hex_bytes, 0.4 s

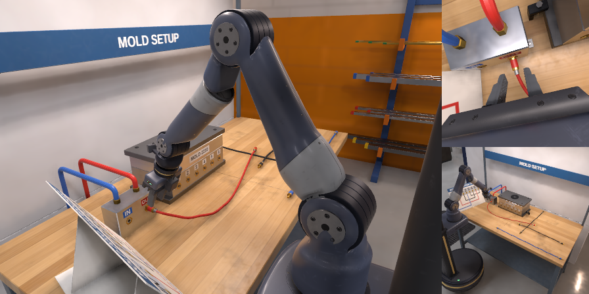R -210 491 768, -35 91 22, 53 0 85, 34. Base. Camera 588, -1 39 92, 100 3 0

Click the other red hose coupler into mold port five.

8017F9801800800800B1B80165A800
